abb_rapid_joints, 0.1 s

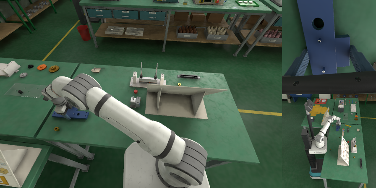R joints -60 66 62 0 52 156, 412 604 22, 0 0 -100, 99 -10 0, 75. Torso joints 591. Base. Head -2 53. Camera -2 149 763, 60 -2 -80, -4 -100 0
MoveAbsJ [-59.8,65.8,61.6,0.0,52.3,155.7], vmax, fine, tool0;
g_MoveTo 74.8;
Set_torso [591.1];
Set_base [0.0,0.0,0.0];
Set_head [-2.0,53.4];

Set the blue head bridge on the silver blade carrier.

MoveAbsJ [-58.9,62.0,65.2,0.1,52.4,154.7], vmax, fine, tool0;
g_MoveTo 64.8;
Set_base [0.2,0.0,0.0];
Set_head [-1.9,53.4];
